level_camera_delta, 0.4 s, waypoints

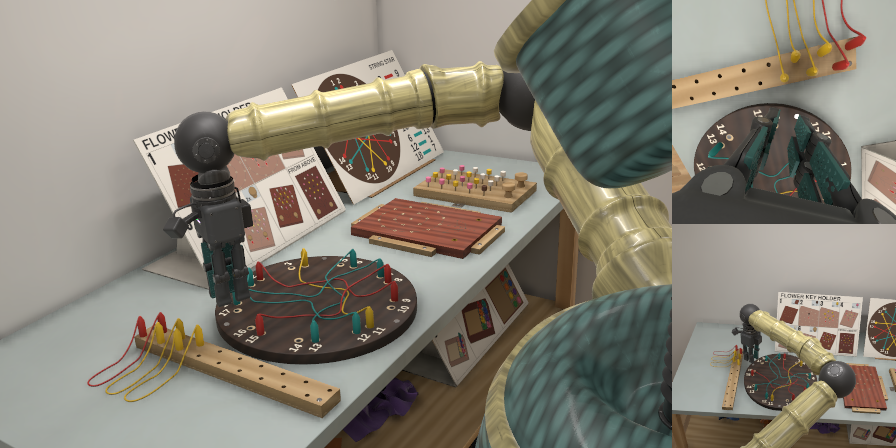R -200 526 1027, 2 100 0, -45 1 89, 23. Camera 618, -3 39 92, 100 6 0

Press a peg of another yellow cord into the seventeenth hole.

R409507433500465501500
